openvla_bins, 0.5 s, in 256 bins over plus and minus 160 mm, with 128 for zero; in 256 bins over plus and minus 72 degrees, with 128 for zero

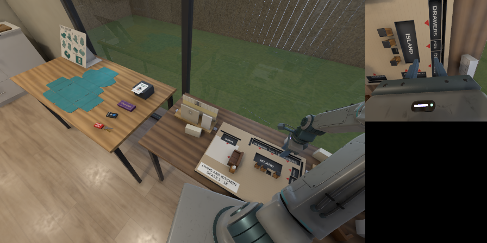R 523 154 749, -1 63 78, 54 -65 53, 40. Base. Camera 777, 0 -63 -78

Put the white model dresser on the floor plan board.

208 91 168 128 128 127 92 128 128 128
